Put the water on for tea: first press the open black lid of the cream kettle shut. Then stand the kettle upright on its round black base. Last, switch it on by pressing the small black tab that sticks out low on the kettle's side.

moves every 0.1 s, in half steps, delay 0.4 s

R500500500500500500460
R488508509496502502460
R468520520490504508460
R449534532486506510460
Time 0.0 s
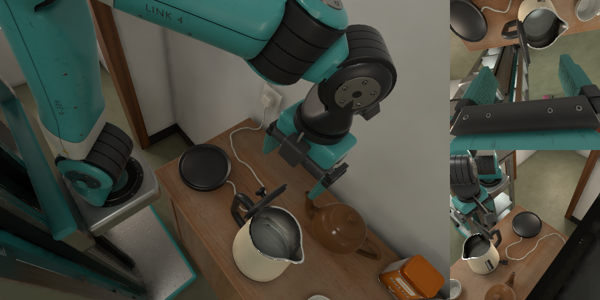C555 R534587301500600500562500422094e460516312

R441546539485508512460
R439556542486506510471
R442562540490504508500
R447558536
R462548528
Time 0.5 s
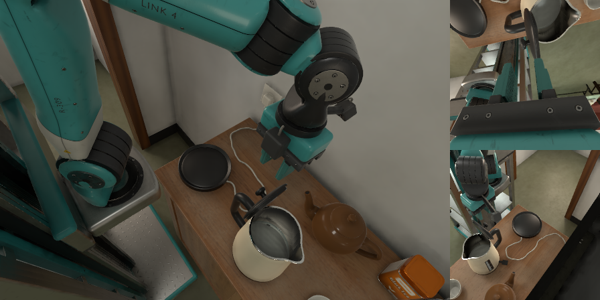C555 R527592306495600493559498420019e457516314

R475530517499500502500
R491512506
R499502502
R500500500
hold
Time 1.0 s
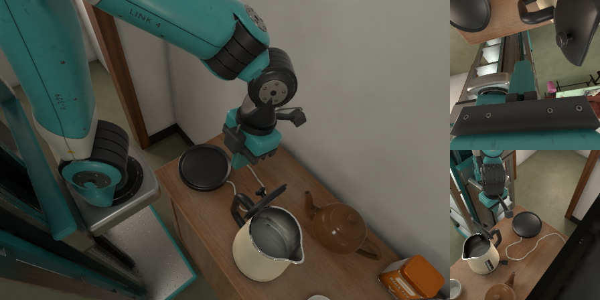C555 R514606315490599487557495418000e454515316

R508514486496502502500
R523536467491504506500
R538542450488506509500
R543530442486506510500
R546516437485506512500
R546506437486506510500
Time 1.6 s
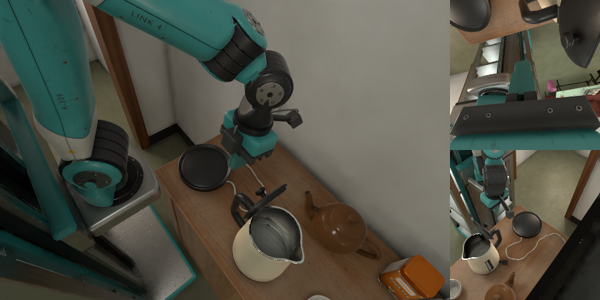C555 R514608314488598486557495418000e455515316

R548508433485506509500
R551514433486506508500
R549528436489504507500
R540540447492502505500
R527544465
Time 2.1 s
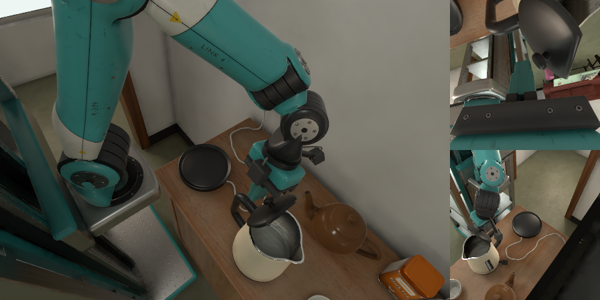C555 R525615300478594476553491416000e475520316

R512536484
R504522498
hold
hold
R500488500499502502500
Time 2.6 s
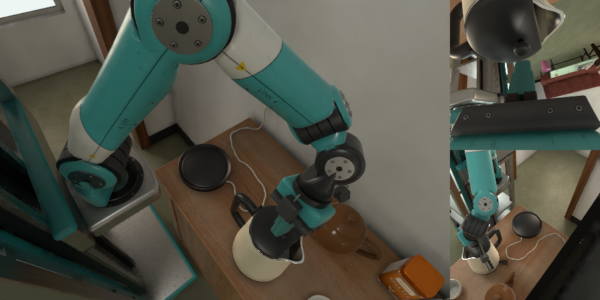C555 R536623285472591469551487415000e493529313

R500474504495502504519
R498472537488508509500
R495488572479512515529
R494508593475514517500
R493524595477514519518
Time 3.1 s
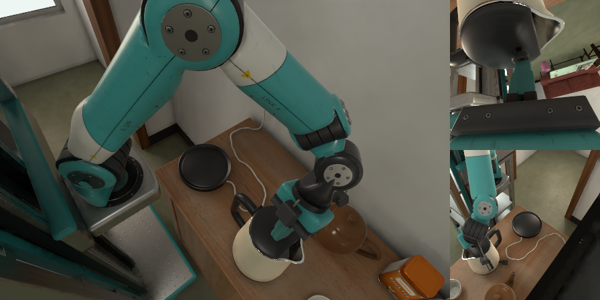C555 R536624285471591469551487415000e494530313

R494536597477512519500
R491542594477512519512
R484556579477514519500
R476570558477516519500
R469582530475514517500
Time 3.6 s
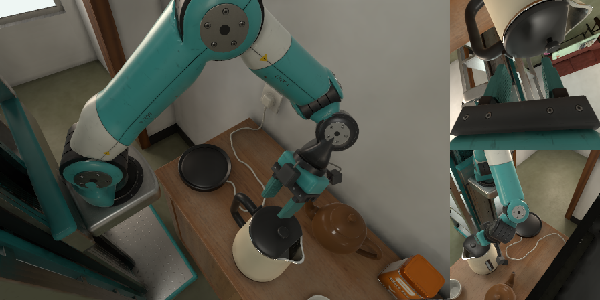C555 R535623302457580458544478413055e501536326

R464588508477512519500
R467580496482510514500
R475560494486508510500
R486532496492506505500
hold
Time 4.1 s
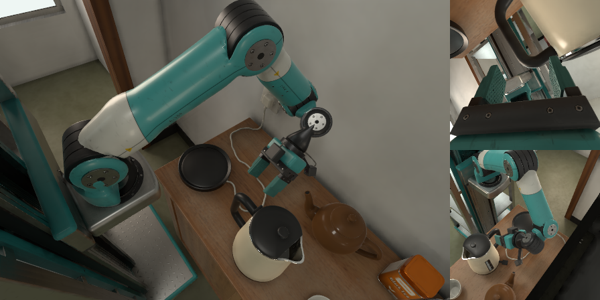C555 R530639320440561448538465414067e513557344

hold
hold
R486506489497500505500
R473512476494502510500
R466516472491502511500
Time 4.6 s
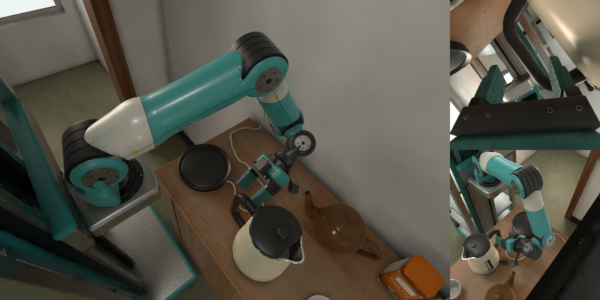C555 R525652319432550446536459416067e519570347

R466514474491500511500
R466514474492500509500
R472512478495500508500
R484506488497500505500
R495502497
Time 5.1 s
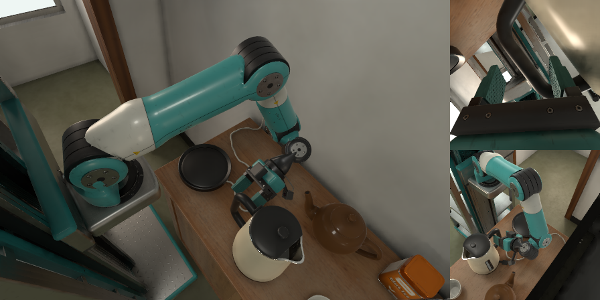C555 R520654315429544445537458417067e520572346

hold
R500500500500500500473
hold
hold
hold
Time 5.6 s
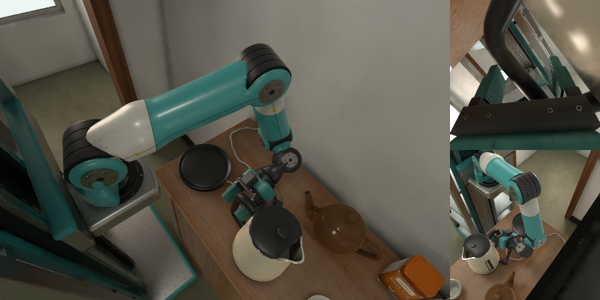C555 R515656311427537443540456420067e521574345

hold
hold
R500482500496500495491
R499466502
R494452506492498495500
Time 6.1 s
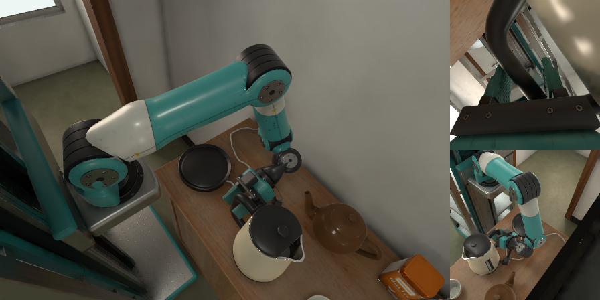C555 R514656311426537444541459419047e522574345

R490444513492496495504
R483446520493494496500
R476456523493490496500
R468472529493486496500
R460484534494484494500
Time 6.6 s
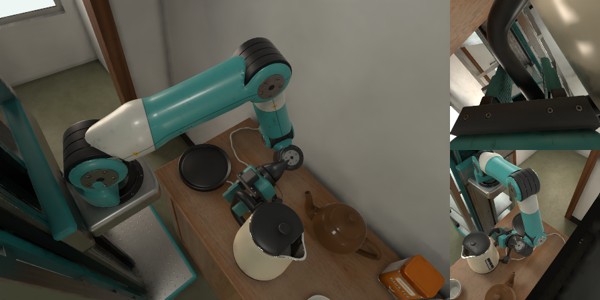C555 R514653311426538445542462418045e520570345

R455492538493482493500
R448494546493480493500
R442494551493478493500
R436494557494474491500
R434494558494472491500
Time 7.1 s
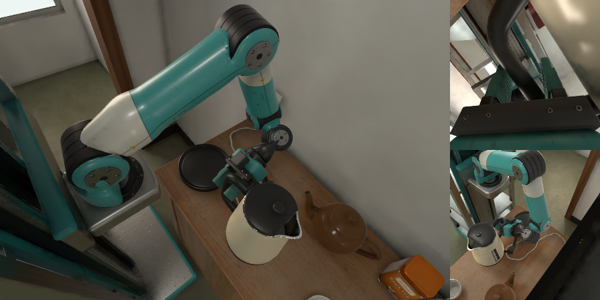C555 R506643318431537438551464422045e511559351

R433494559495470492500
R434494560495470492500
R434494560495470492500
R440494555495474492500
R445494551495476492500
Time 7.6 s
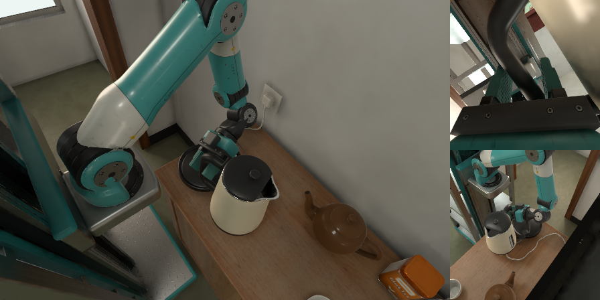C555 R492643330445537425566464434045e496552364

R456494544496478491500
R460496541496480491500
R467498534496484491500
R473502528498486492500
R479506522499490490500
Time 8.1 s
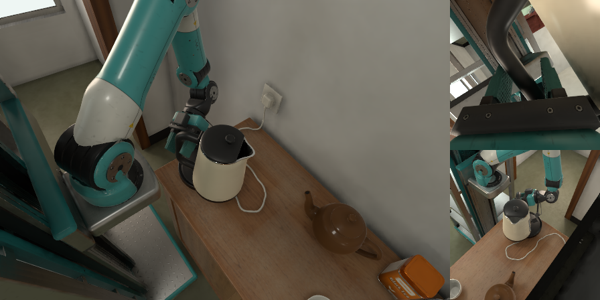C555 R474643345468537413582466455045e476549377

R484512518499492490500
R490516513497494489500
R495516508
R498508503
hold
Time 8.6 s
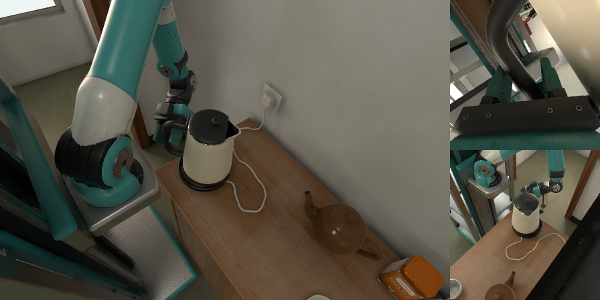C555 R466644354482537409589466468045e464551383

hold
R502494501500500486500
R502494501498500485500
R502494501498500485500
R501496503497500486500
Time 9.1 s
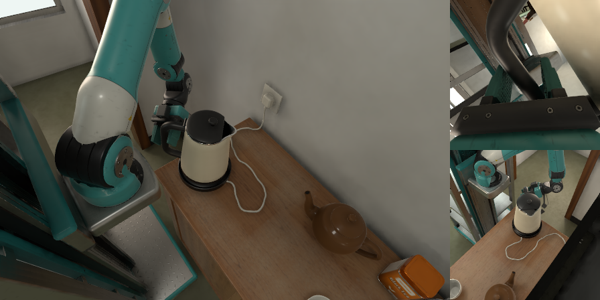C555 R464648355484537408589466471045e463554386

hold
R500494500498498487500
R500494500
R500494500498500487500
hold
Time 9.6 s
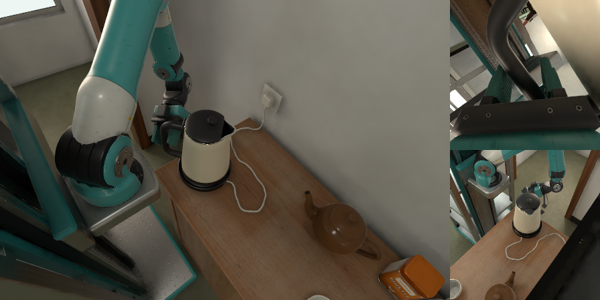C555 R464648356485537408588463471045e462554386

R502494501
R501496503
R501506503
R499514502
R499516502
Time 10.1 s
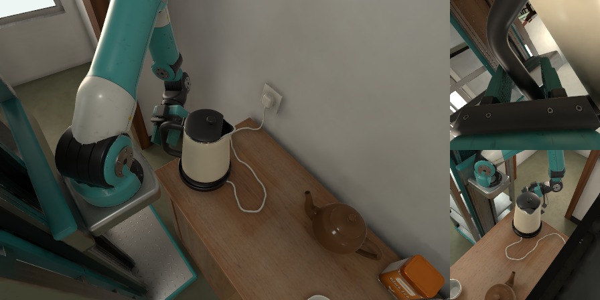C555 R464648355486537408588462471045e462554386

R500516500500500500523
hold
R501504503500500496500
hold
hold
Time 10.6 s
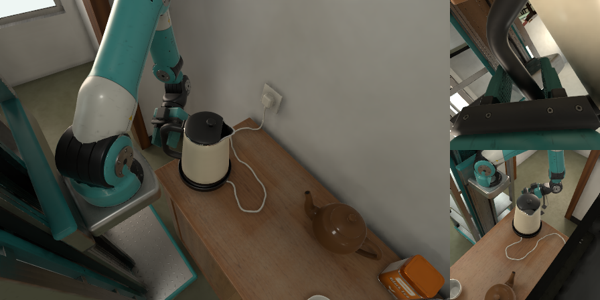C555 R464651356486537408588462471045e462557388

hold
R504488528
R508476559501500498500
R513478581507498493500
R519490583516496486500
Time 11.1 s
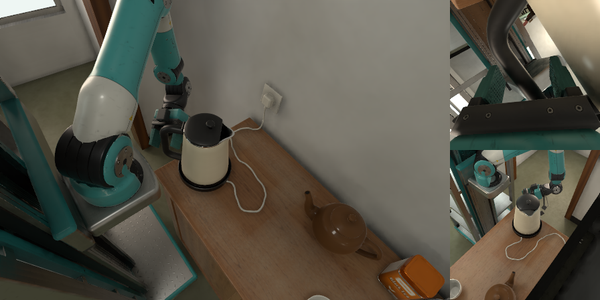C555 R464652356486537408588462471068e462558388

R531512568523494481500
R543536545528492477473
R553554528529492476500
R555560518529492476460
R554558512528494477460
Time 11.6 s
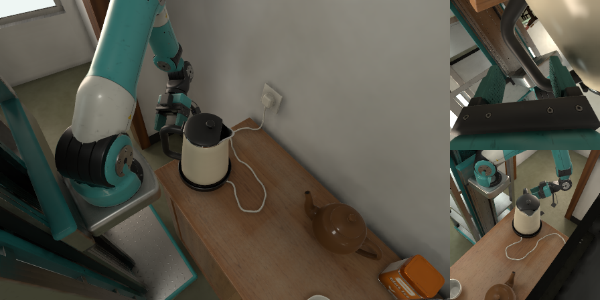C555 R467649371489543410586459470068e459557388

R546550510526494481500
R529530506517496487500
R511510502
hold
R500500500
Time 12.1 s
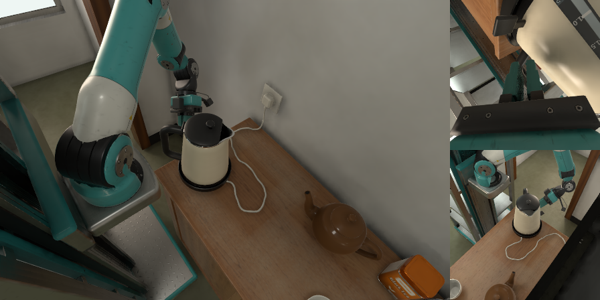C555 R478660378504563422580451465009e461559389

R500502500
R498514499
R497524498
R498524499
R498522499
R500520500
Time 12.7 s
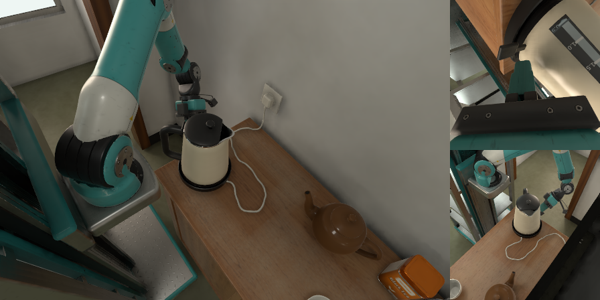C555 R483665379510570429577449461000e462560389

R500518500
R500510500
hold
hold
R496474514500500500508
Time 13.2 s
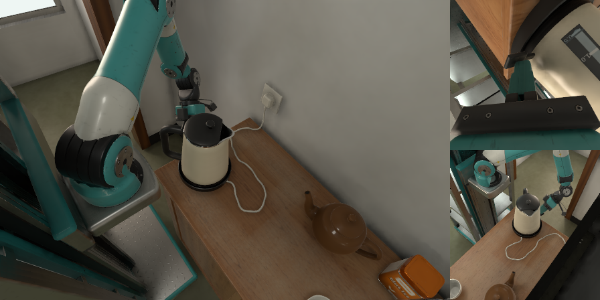C555 R483671379510570429577449461000e463565392

R493446531
R488430554
R487434567500500500540
R486440569500500500540
R489456552500500500540
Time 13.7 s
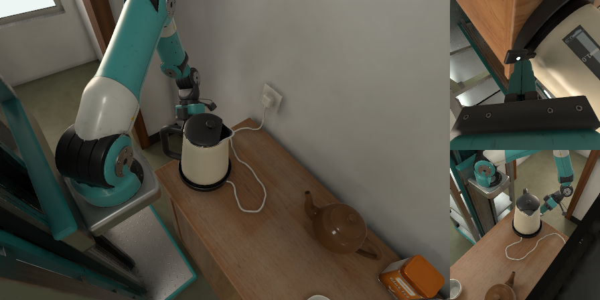C555 R482669381510569429577449461006e463565392

R493476531499500502540
R498492511499500502527
hold
hold
hold
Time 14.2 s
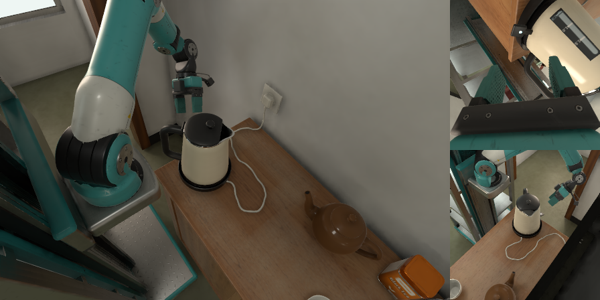C555 R479655395510570429577449461067e456559390

hold
hold
hold
hold
hold
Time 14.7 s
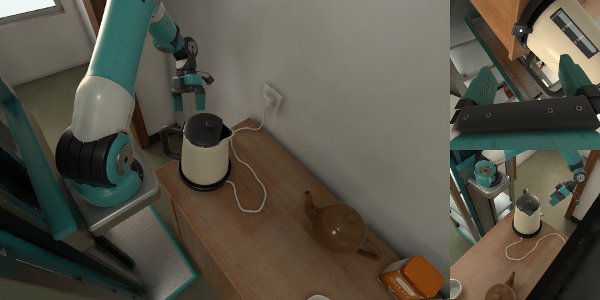C555 R479654396510570429577450461094e456559390

hold
hold
hold
hold
hold
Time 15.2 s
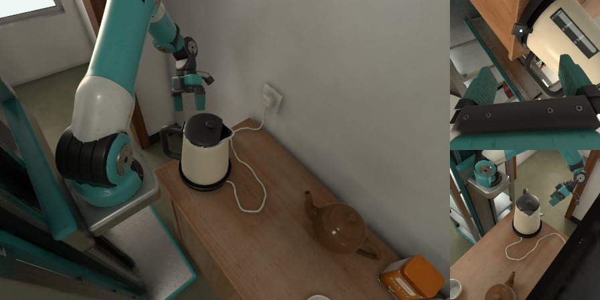C555 R479654396510570429577449461094e456559390

done
